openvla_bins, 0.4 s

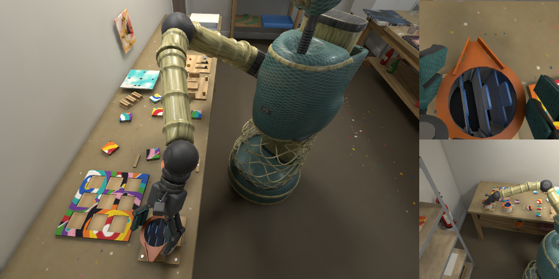R -149 256 539, -34 92 19, -87 -39 30, 97. Base. Camera 682, 1 -65 -76

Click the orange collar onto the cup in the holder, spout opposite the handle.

129 118 120 128 128 128 200 128 128 128
